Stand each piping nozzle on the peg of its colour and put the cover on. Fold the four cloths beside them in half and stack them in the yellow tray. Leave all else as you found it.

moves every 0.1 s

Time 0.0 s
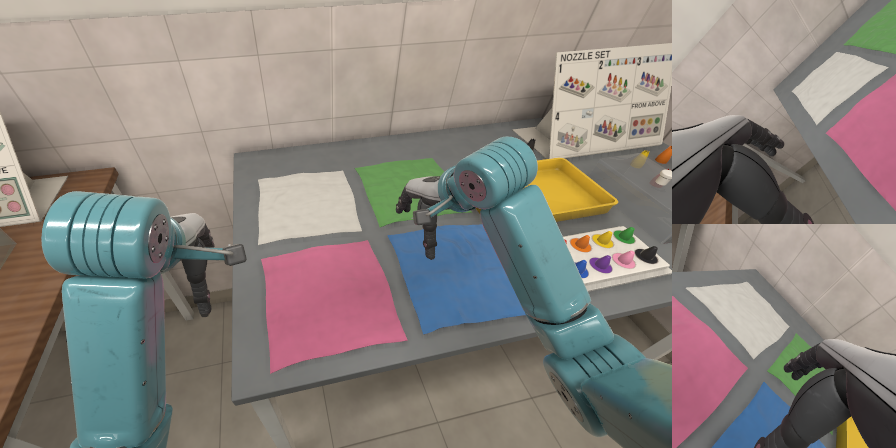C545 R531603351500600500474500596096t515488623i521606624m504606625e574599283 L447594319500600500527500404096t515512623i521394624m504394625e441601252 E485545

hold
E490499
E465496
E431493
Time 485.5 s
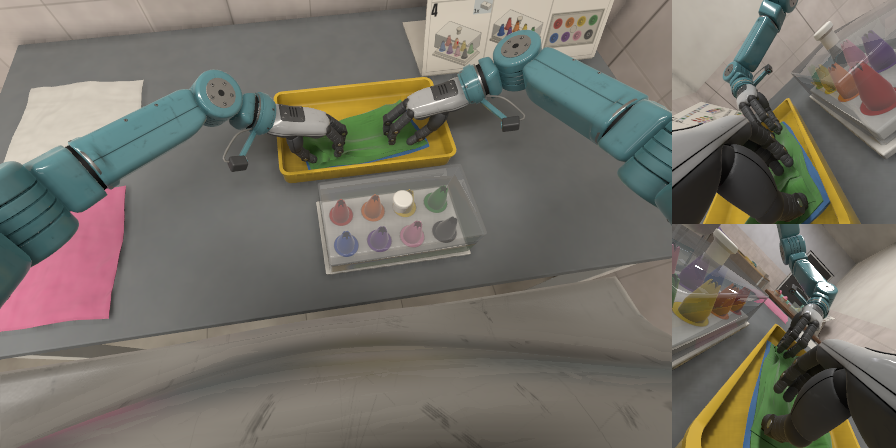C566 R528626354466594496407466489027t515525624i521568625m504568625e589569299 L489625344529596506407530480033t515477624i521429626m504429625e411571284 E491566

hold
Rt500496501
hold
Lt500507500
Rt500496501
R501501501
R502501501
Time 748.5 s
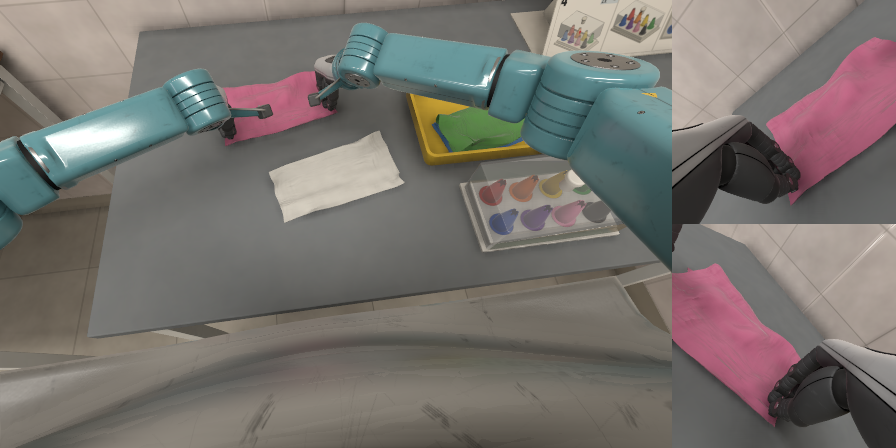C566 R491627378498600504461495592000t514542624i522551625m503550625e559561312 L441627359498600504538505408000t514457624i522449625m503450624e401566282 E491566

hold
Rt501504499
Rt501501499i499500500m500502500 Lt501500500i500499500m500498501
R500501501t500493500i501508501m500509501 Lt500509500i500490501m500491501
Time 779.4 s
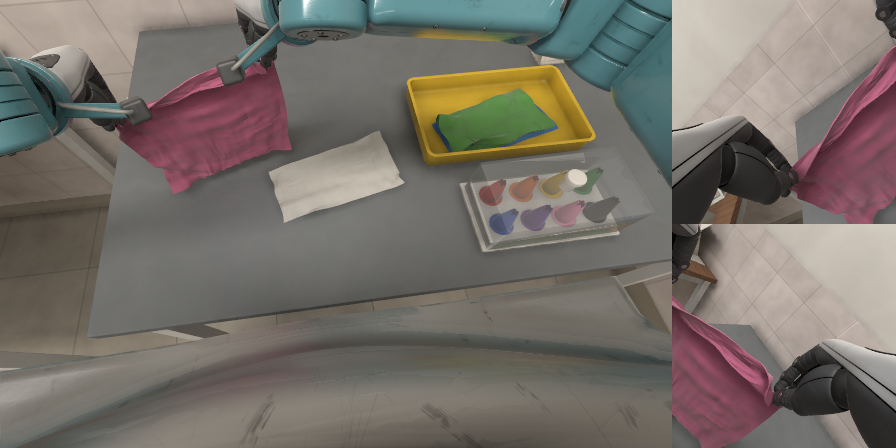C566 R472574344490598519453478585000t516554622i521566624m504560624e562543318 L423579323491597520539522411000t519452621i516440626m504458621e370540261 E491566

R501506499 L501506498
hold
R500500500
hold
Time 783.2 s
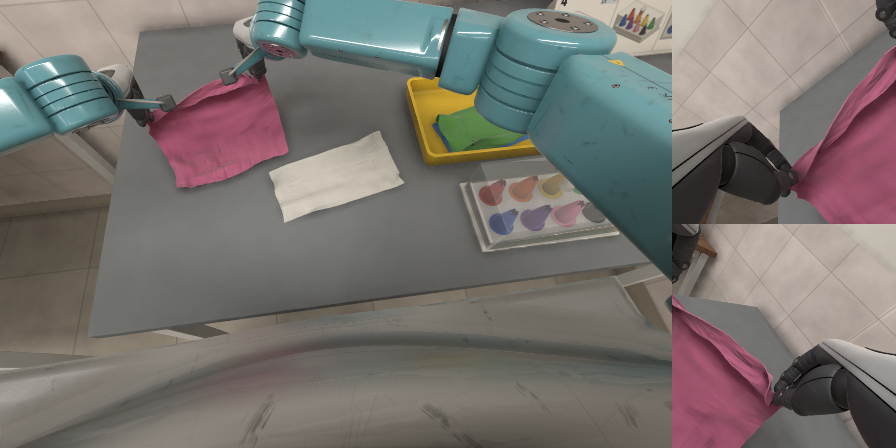C566 R460603371492599514452484586000t516554622i521567624m504561624e543553314 L412607350493599515539516409000t519452621i516440626m504458621e376550267 E491566

R496512511 L495512511
R495512511 L495511511
R495512512500500499500 L495511511499500500500
R495511512 L495511511
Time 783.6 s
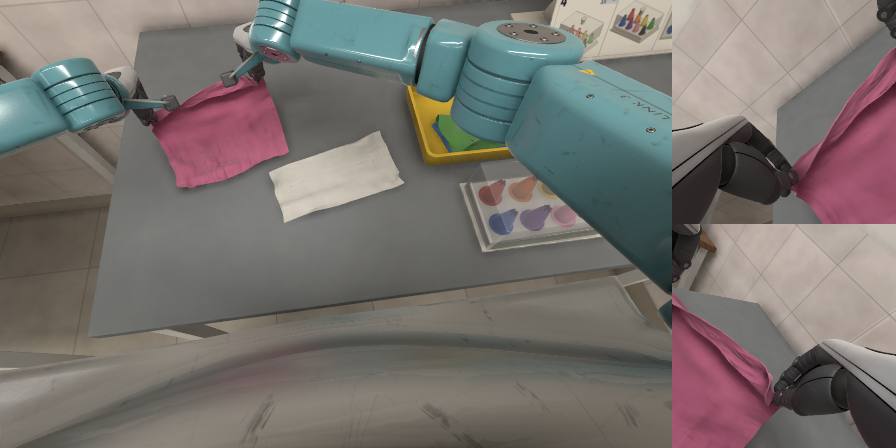C566 R458609376493599513452485586000t516554622i521567624m504561624e536554313 L409613356493599514539516409000t519452621i516440626m504458621e378551270 E491566

R496510511 L495511511
R496510510500500500500 L495510510
R496509509 L496509509
R497507507 L497507507
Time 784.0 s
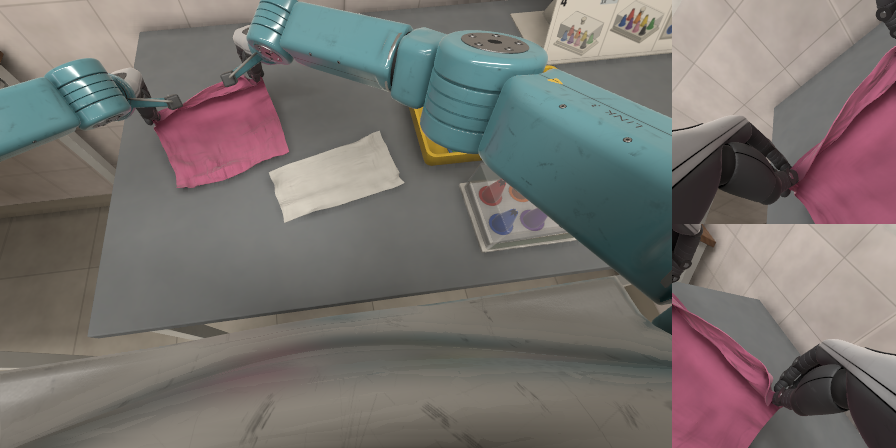C566 R456614381493599513452485586000t516554622i521567624m504561624e528555310 L407618360493599514539515409000t519452621i516440626m504458621e381553272 E491566

R498504505 L497504504
L499502502
R500501500
hold
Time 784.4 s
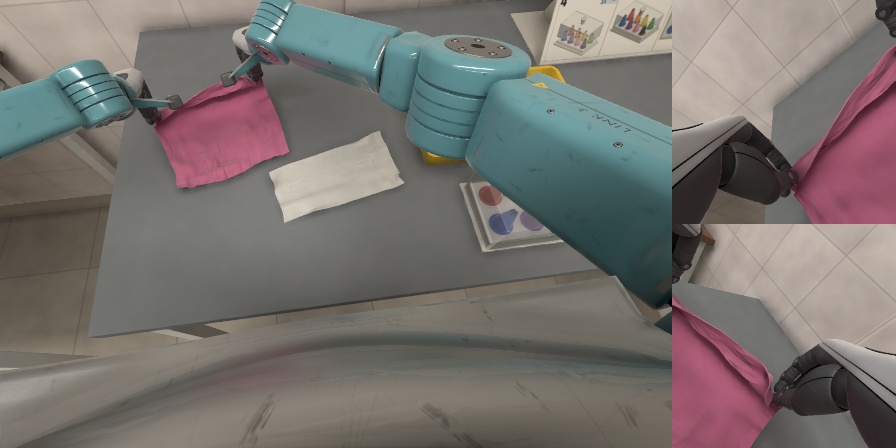C566 R455615382493599513452485586000t516554622i521567624m504561624e525555309 L407619361493599514539515409000t519452621i516440626m504458621e382554272 E491566

hold
hold
hold
R501499498499500500500 L501499498
R503498495 L502498495499500499500
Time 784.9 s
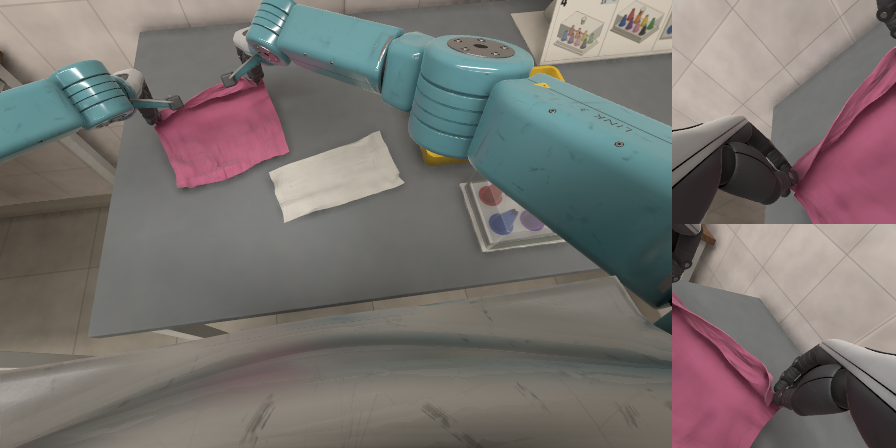C566 R456615381493599513452486586000t516554622i521567624m504561624e526555309 L407619361493599514539515409000t519452621i516440626m504458621e382554272 E491566

R504497491498500499500 L502498493498500499500
R505498489 L503497492498500499500
R505497488498500499500 L503497491498500499500
R506498487497500499500 L504497490498499499500
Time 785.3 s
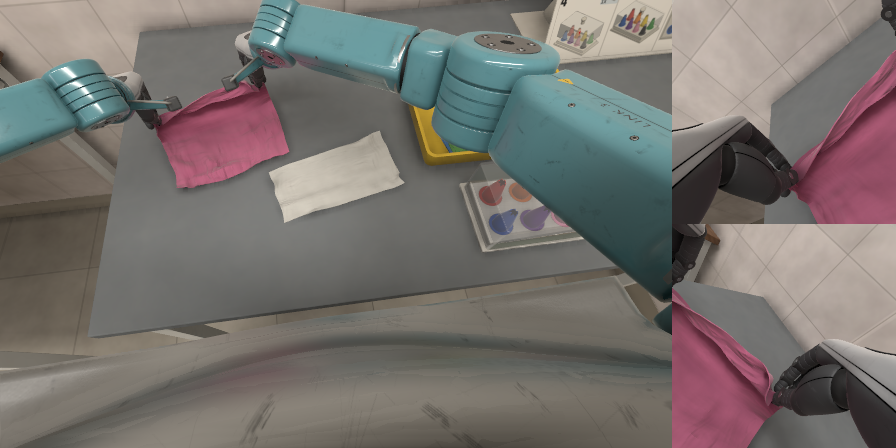C566 R458613376494599510451489587000t516554622i521567624m504561624e532556311 L409618357495599511540512409000t519452621i516440626m504458621e380553271 E491566

R506500488497500498500 L504499490497500499500
R506502488498500498500e511499504 L504501491497500499500
R505504488498500499500 L503502491497500499500
R506505489497500499500 L504503491497500499500
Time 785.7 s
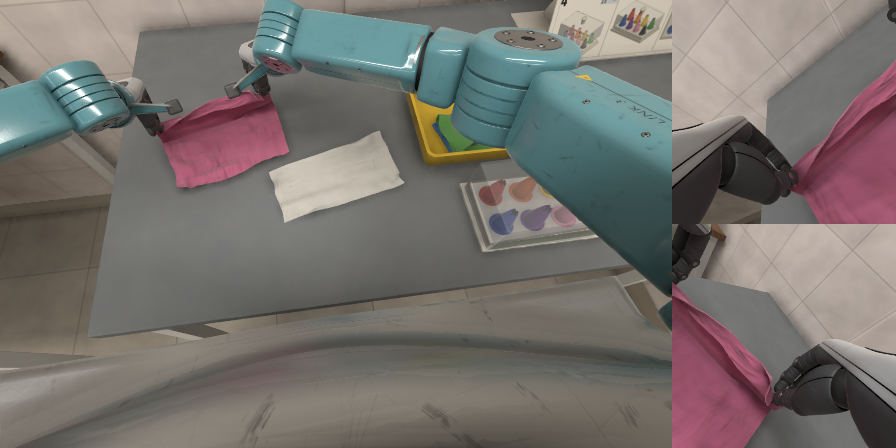C566 R460614371496600507451493587000t516554622i521567624m504561624e537556312 L411618353497600507540508409000t519452621i516440626m504458621e379553270 E491566

R505505488497500498500 L503504491e498498499
R505505489497500498500 L503505491498500499500
R504507489497500498500 L503505492497500499500
R505508490 L503505492497500499500
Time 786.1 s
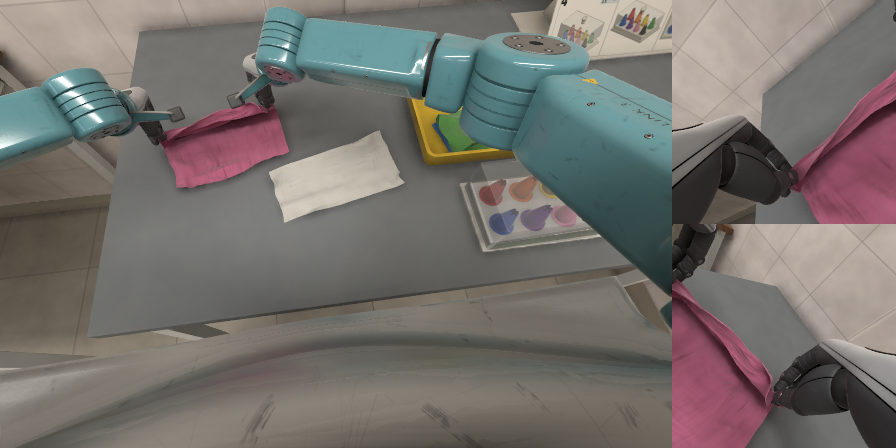C566 R462616366499600503451497587000t516554622i521567624m504561624e540557313 L412619349498600504540504408000t519452621i516440626m504458621e378552269 E491566

R504509491498500499500 L504506492497500499500
R504510492497500499500 L503507493497500499500
R504511492497500498500 L503508493497500499500
R504511493497500498500 L502509494497500499500
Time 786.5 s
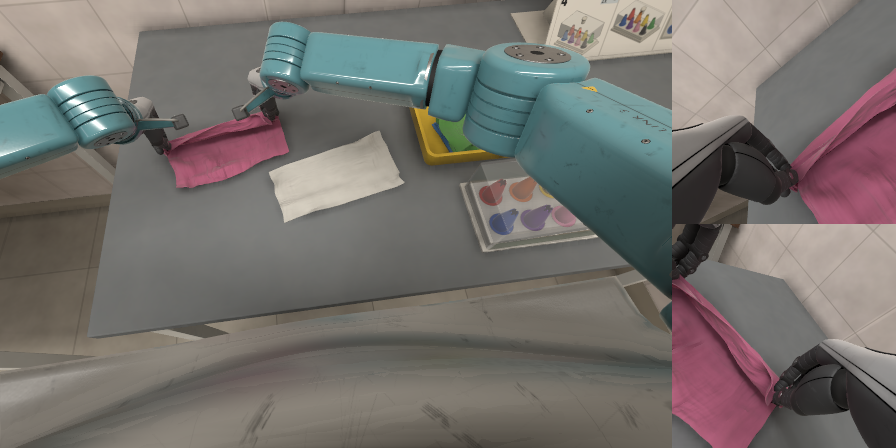C566 R464621363501600499451501587000t517554622i521567624m504561624e542559312 L413622346499600500540500408000t519451621i516440626m504458621e378553269 E491566

R503512494 L502509494498500499500
R503512494498500499500 L502509495498500499500
R502511495 L502508496498500499500
R502510496499500499500 L501507497
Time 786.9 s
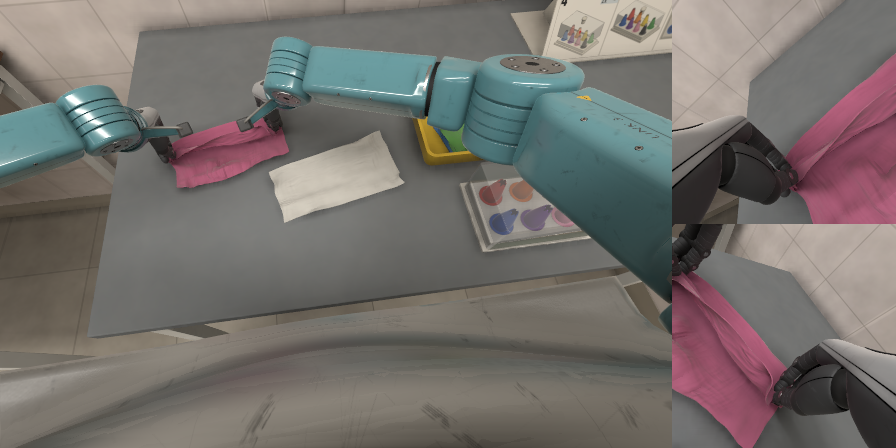C566 R465626360502600496451504587000t517554622i521567624m504561624e542561311 L415626344501600496540496408000t519451621i516440626m504458621e379555268 E491566

R501508497 L500506498
R501505498 L500505499499499500500
hold
hold
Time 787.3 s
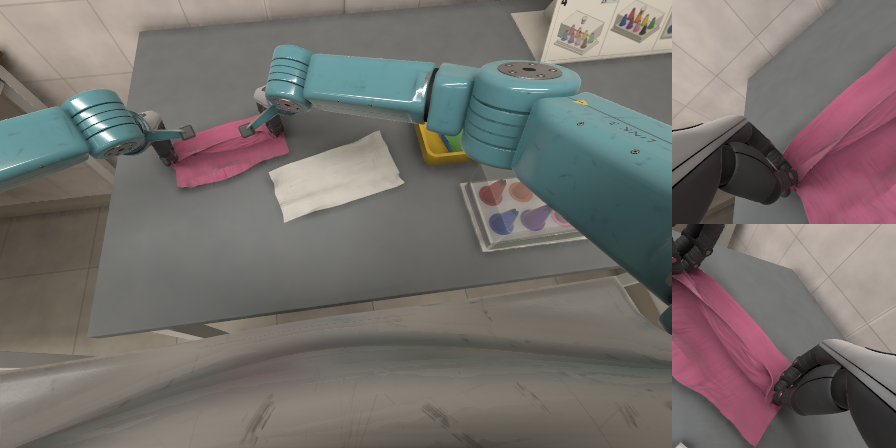C566 R465628359503600496451505587000t517554622i521567624m504561624e542563311 L415628343501600495540495409000t519451621i516440626m504459621e379556269 E491566

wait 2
Rt502521488 L499500499500501499500t500480490i504523491m501501500
Rt501505496i500490497m501497498 Lt499493496i504514494m500493501
Rt499484502i500497500m500503500 L500501500500500500500t496512502i503501498m499484503
Rt498473503i500500501m500506501 Lt494521503i502494499m499479503
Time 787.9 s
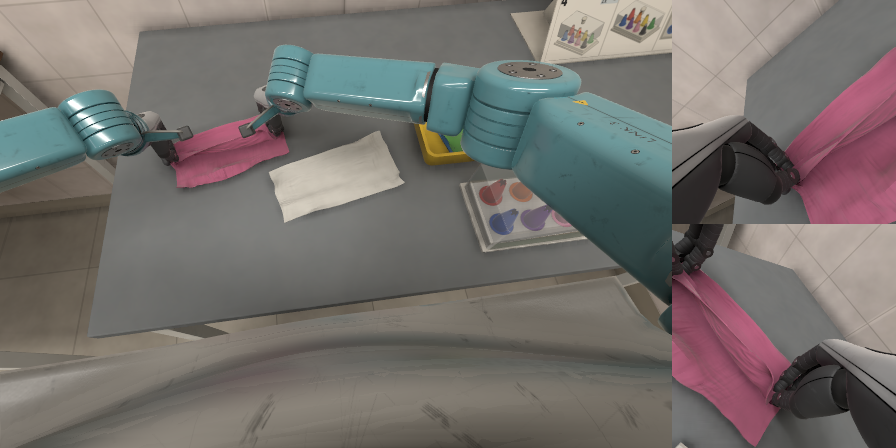C566 R465628359503600496451505587000t517553622i521566624m504560624e542563311 L414628343502600495540495408000t521452621i519439626m505456621e379555268 E491566

Rt498473502m500507502 Lt494523504i502493500m500482503
L500500500t496519502m501484502
Rt500494500 Lt499507500i501498500m500493501
Lt501500500
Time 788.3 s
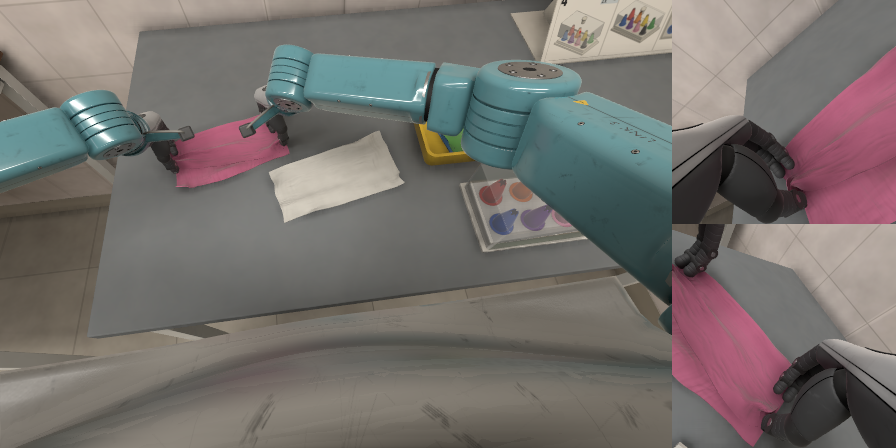C566 R466628359503600496451505587027t515525624i521566625m504567626e542562311 L415628343501600495540495408029t514476624i521433625m504432625e379556268 E491566

Lt501497500m500501500
Rt500501500
hold
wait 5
R500497500 L500497499
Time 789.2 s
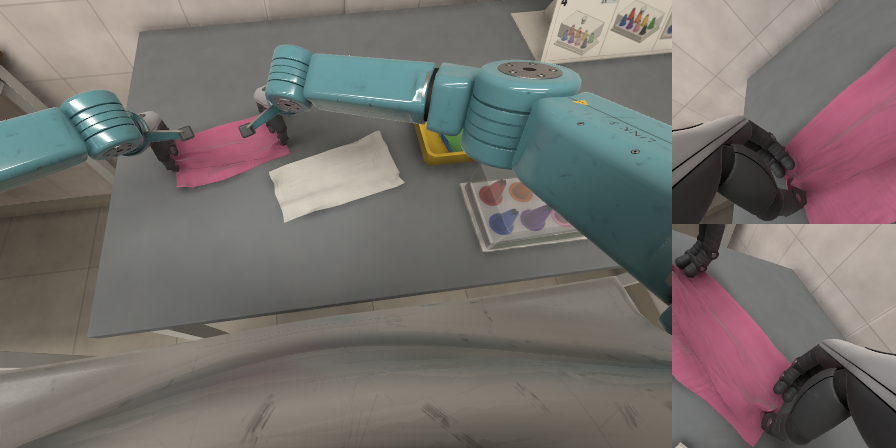C566 R465628359503600496451505587025t515526624i521566625m504567626e542562311 L415628343501600495540495408025t515473624i522434625m504433625e379556268 E491566

R500494499 L500493499501500500500
R501490499 L500490499
R501488499501500501500e506493504 L501488499501500501500
R500487500502500501500e506492504 L501487499501500501500
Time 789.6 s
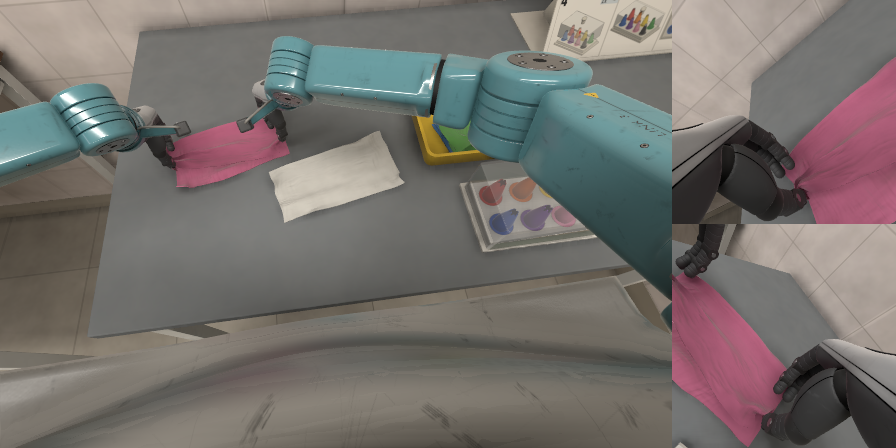C566 R466623359502600497451503587025t515526624i521566625m504567626e543561312 L415623343501600497540497408025t515473624i522434625m504433625e378554268 E491566

R500487501502500501500 L501487499502500501500
R499489502 L500489500
R499490503501500501500 L500490501502500500500
R499492503 L500492501
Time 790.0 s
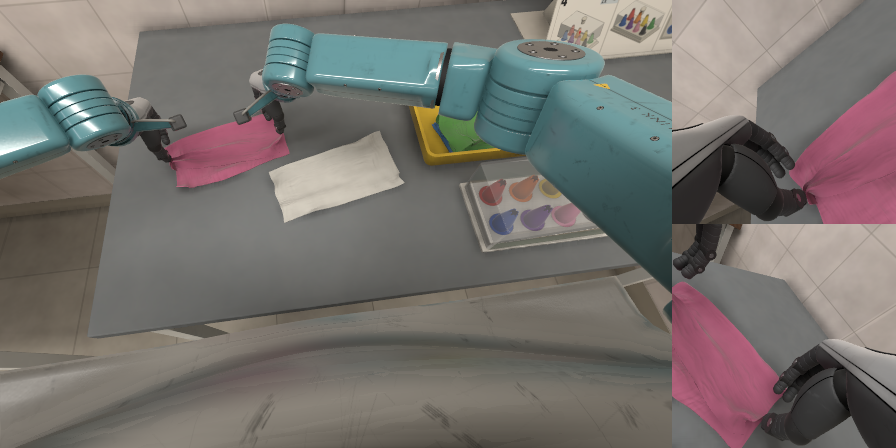C566 R465619360500600499451501587025t515526624i521566625m504567626e545559313 L415619343500600500540500408025t515473624i522434625m504433625e377553267 E491566

R500495502501500500500 L500494500
R500498501501500500500 L500497500500500501500
R500499500
L500501500500500500500
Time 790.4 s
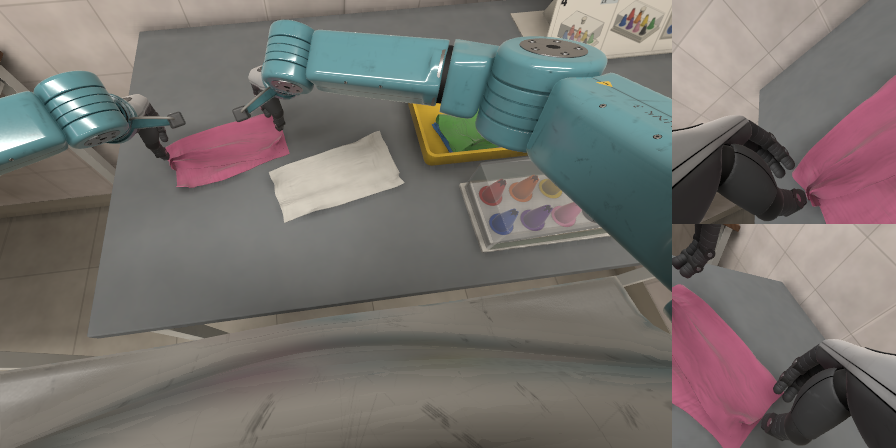C566 R465618360500600500451500587025t515526624i521566625m504567626e545558313 L415618343499600500540500408025t515473624i522434625m504433625e377552267 E491566

hold
Rt500498500i500503500m500502500 Lt500503500i500496500m500497500
R498501503t500497500i500504500m500503500 L499500502
R496501506500501500500 L499501505500499500500t500503500e502497504
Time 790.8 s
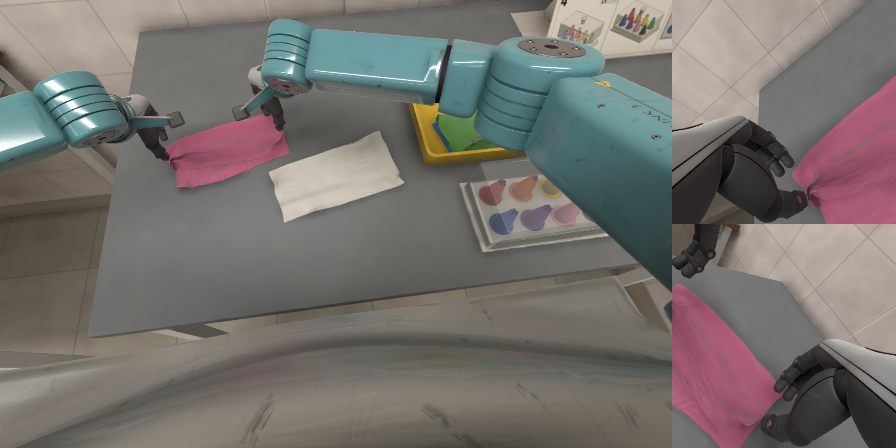C566 R465618361500600500451500587030t515524624i521569625m504569626e544558313 L414618343500600500540500408030t515476624i522430625m504430625e376552267 E491566

R494501509 L498501508501498500500
R492501512501501501500 L497501510
R492501513501502501500 L496501511501499501500
R492501513501502500500 L496501511501498501500
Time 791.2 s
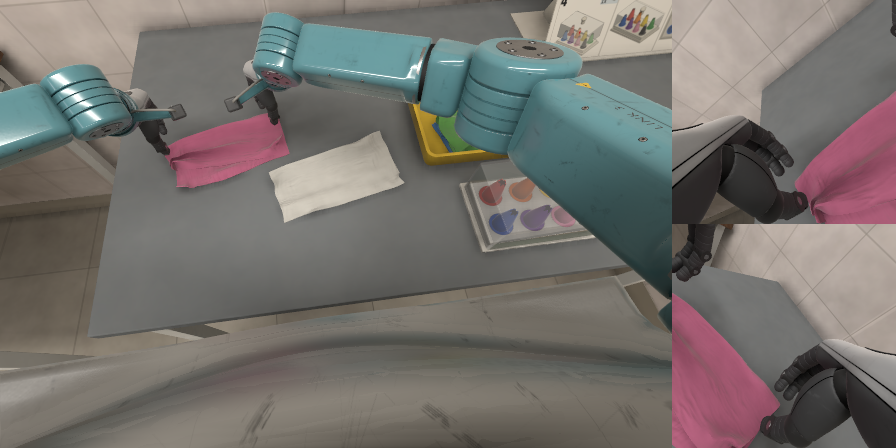C566 R461618366500600501454499589032t515524624i521570625m504570626e539558312 L413619348499600501542502409032t515477624i522430625m504430625e378552269 E491566

R492502513501502500500 L497502511501498500500
R492503513 L497504510501498500500
R492504512501501501500 L497506509
R493506512 L498507508
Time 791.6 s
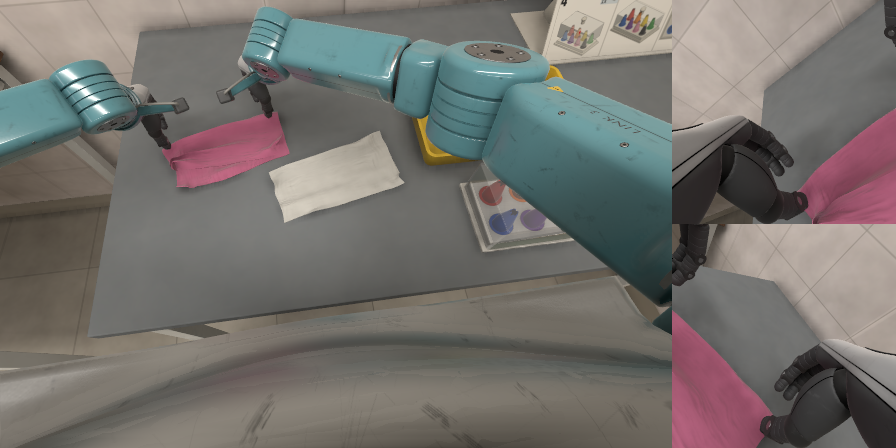C566 R458620371499600502455498589032t515523624i521570625m504570626e531557310 L412620352499600502544503410032t515477624i522430625m504430625e380553271 E491566

R495508509 L498508505
R497509506 L498508503
R498508503 L499507502
R499506502 L500505502
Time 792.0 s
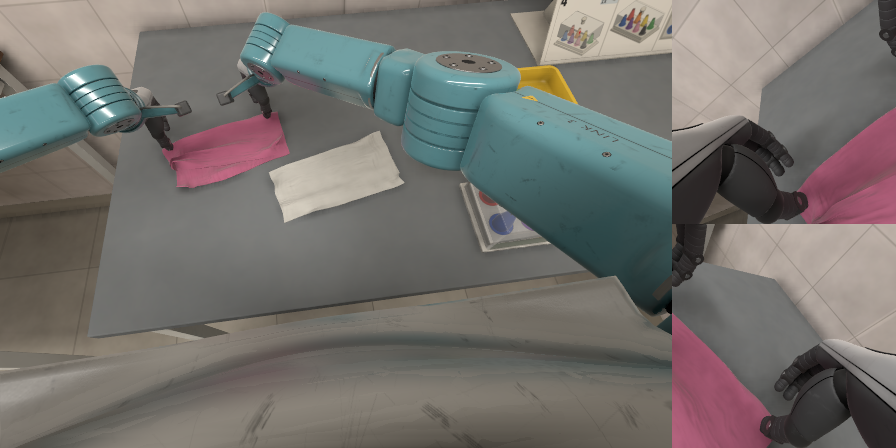C566 R457623373499600502455498589032t515523624i521570625m504570626e524557307 L411623353499600502544502410032t515477624i522430625m504430625e382555272 E491566

R500503501500501500500
hold
hold
hold
R501502501 L500502501499500500500
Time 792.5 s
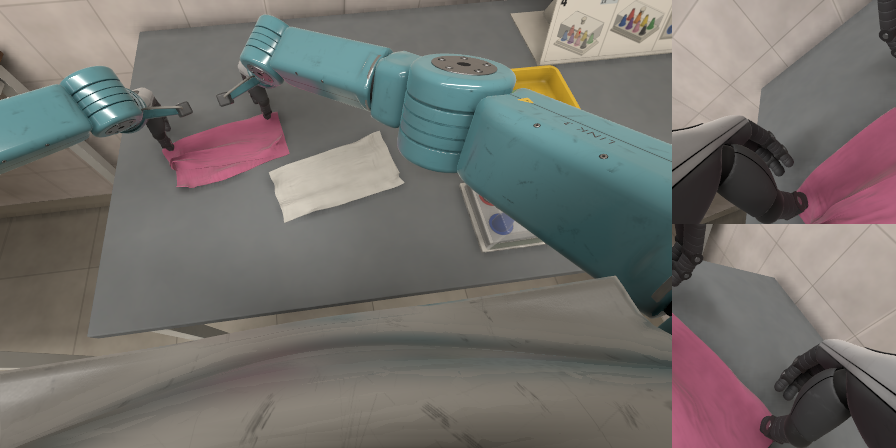C566 R457624374499600502456498590032t515523624i521570625m504570626e523558306 L411624353499600502544502410032t515477624i522430625m504430625e382555272 E491566

R502505501499500499500 L500504502
R503507501 L501507503499500499500
R503508501499500499500 L501509503499500499500
R502509501 L501509502
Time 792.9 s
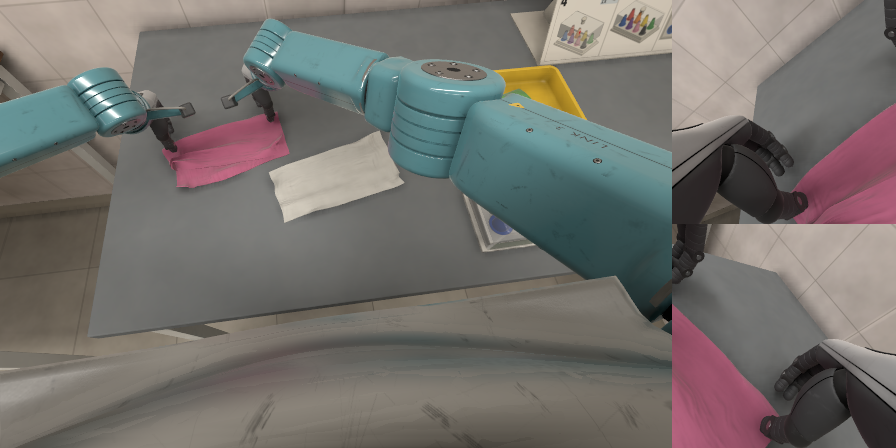C566 R458627374500600500456500590032t515523624i521570625m504570626e520558305 L412627355500600500544501410032t515477624i522430625m504430625e384556273 E491566

R501509500 L501508501
R501507500 L500507500
R500504500 L500505500
R500502500 L500502500
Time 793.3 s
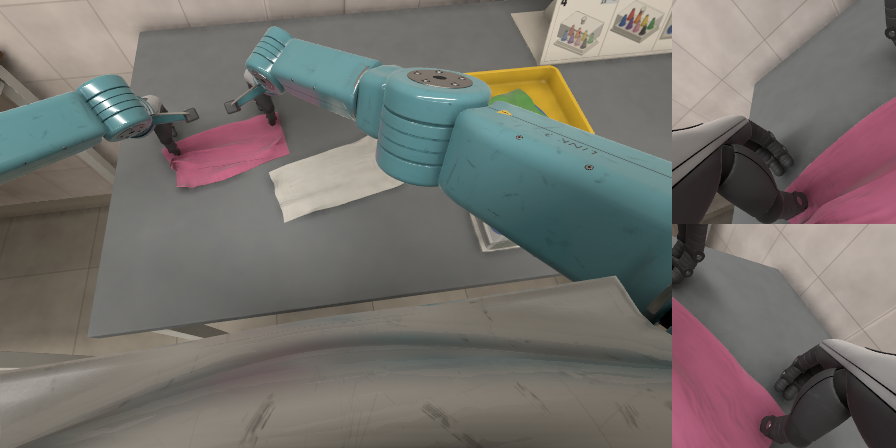C566 R458629374501600500456500590032t515524624i521570625m504570626e517558303 L412630355500600500544501410032t515477624i522430625m504430625e385558274 E491566

hold
hold
Rt500505500i500495500m500494500 Lt500494500i499504500m500505500
hold
Rt500506500i500495500m500494499 L500500500
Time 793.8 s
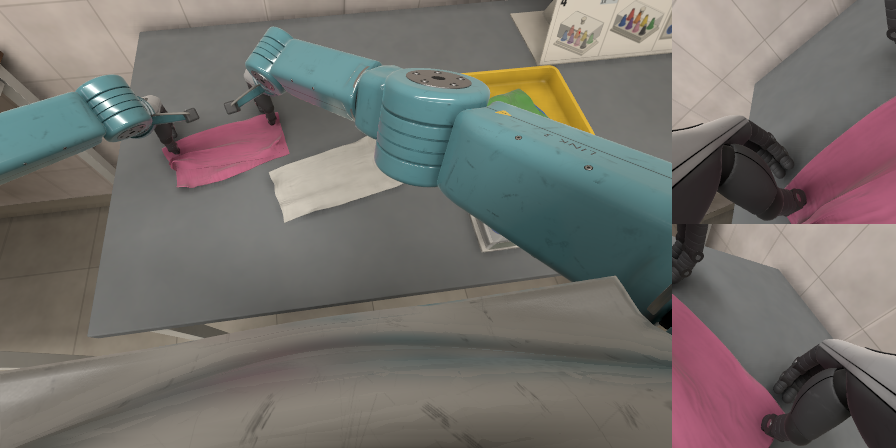C566 R458629374501600500456500590024t515526625i521566625m504565626e517558303 L412629355500600500544501410024t515472624i521433625m504434625e385558274 E491566

Rt500505500i500495500m500494500 Lt500495500i500504500m500505500
Rt500505500i500495500m500494500 Lt500496500m500505500
Rt500506500i500495500m500495500 Lt500496500i500504500m500505500
Rt500506500i500495500m500494500 Lt500495500i500504500m500505500
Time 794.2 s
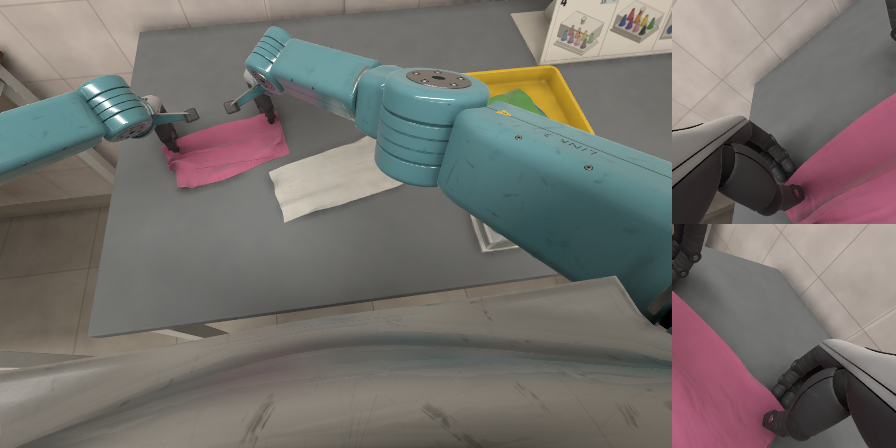C566 R458629374501600500456500590015t515530625i521561626m504559626e517558303 L412629355500600500544501410015t515468625i521437625m504440625e385558274 E491566

Rt501507500i500495500m500494500 Lt500495500i500504500m500505500
Rt501508499i500494500m500494500 Lt500495500i500504500m500505500
Rt501508499i500494500m500494500 Lt500495500i500504500m500505500
Rt500508499i500494500m500494500 Lt500495500i500504500m500505500
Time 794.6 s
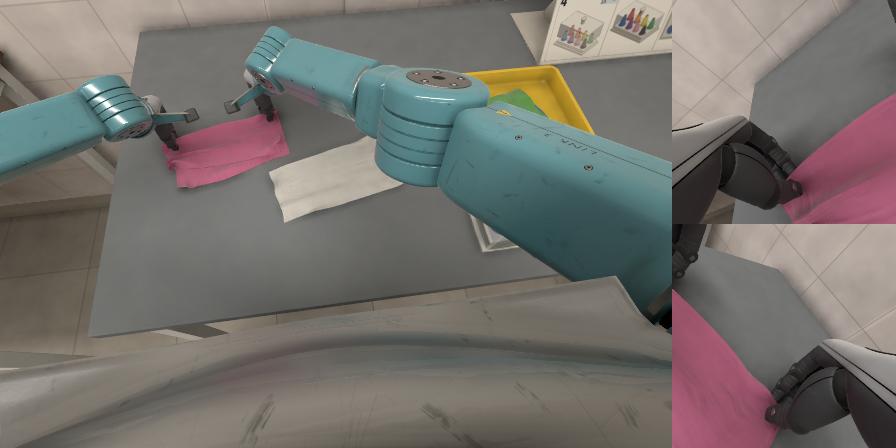C566 R458629374501600500456500590002t515536625i521554626m504552626e517558303 L412629355500600500544501410004t515463625i521442625m504446625e385558274 E491566

Ri500494499m500494499 Lt500495500i500504500m500505500
Ri500493498m500495499 Lt500494500i500504500m500505500
Rt501510497m500495498 Lt500493499i500505500m500506499
Rt502522492i498486494m501491495 Lt500494499i500505500m500506499
